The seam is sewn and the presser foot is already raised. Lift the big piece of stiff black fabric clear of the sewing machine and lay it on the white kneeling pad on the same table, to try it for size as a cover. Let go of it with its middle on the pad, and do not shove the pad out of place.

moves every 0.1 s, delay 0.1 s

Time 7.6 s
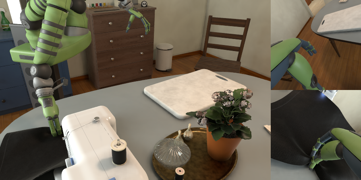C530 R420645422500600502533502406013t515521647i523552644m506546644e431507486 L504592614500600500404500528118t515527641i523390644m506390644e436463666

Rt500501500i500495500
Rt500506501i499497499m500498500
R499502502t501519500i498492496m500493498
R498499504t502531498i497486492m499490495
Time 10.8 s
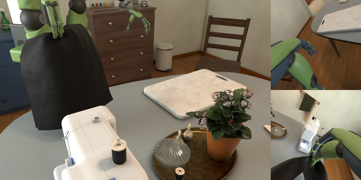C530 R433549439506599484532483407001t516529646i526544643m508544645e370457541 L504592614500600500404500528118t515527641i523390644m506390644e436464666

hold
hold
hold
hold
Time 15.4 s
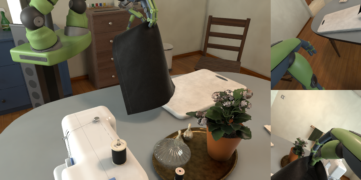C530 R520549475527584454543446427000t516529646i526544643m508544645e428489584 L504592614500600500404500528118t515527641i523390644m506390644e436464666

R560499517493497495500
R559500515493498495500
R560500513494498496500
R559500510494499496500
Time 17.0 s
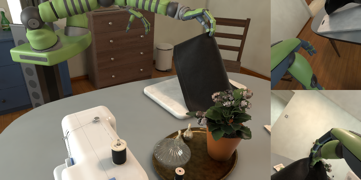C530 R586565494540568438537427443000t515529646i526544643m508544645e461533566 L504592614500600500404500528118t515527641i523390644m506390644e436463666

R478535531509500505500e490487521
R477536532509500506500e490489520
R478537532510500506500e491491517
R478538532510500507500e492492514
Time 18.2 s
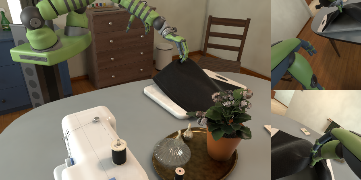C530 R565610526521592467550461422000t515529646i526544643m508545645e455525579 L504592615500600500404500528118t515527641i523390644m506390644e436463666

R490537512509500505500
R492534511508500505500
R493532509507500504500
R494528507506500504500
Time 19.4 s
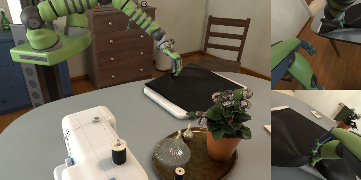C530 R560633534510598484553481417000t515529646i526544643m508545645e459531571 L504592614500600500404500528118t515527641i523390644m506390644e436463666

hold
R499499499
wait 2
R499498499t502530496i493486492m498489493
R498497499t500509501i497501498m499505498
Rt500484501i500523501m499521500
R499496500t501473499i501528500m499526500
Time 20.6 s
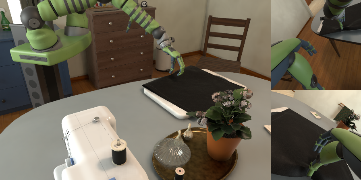C530 R560630534510598484553481417061t515501645i523577644m506578644e459529571 L504592614500600500404500528118t515527641i523390644m506390644e436463666

R494463507
R492461509e487472503
R490458514e485471506
R488458517e483470507
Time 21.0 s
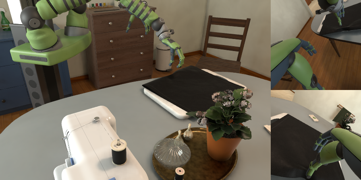C530 R558618537510598484553481417061t515503645i523579644m506578644e455519571 L504592614500600500404500528118t515527641i523390644m506390644e436463666

R486457519e482469507
R485459520e482471507
R487465518e484477506
R490474513
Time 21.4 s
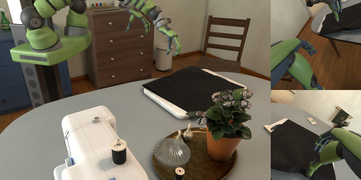C530 R553603544511598484553481417061t515503645i523579644m506578644e449508574 L504592614500600500404500528118t515527641i523390644m506390644e436463666

R494486507
hold
hold
hold
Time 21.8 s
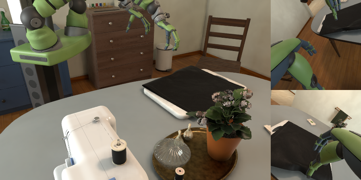C530 R552598547510598484553481417061t515503645i523579644m506578644e445504575 L504592614500600500404500528118t515527641i523390644m506390644e436464666

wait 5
R498499499
hold
hold
hold
hold
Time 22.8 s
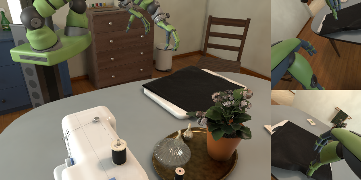C530 R551598547510598484553481417061t515503645i523579644m506578644e445504575 L504592615500600500404500528118t515527641i523390644m506390644e436464666

hold
hold
hold
hold
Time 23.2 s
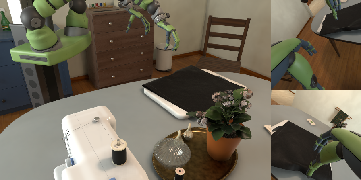C530 R551598547510598484553481417061t515503645i523579644m506578644e445504575 L504592615500600500404500528118t515527641i523390644m506390644e436464666

done
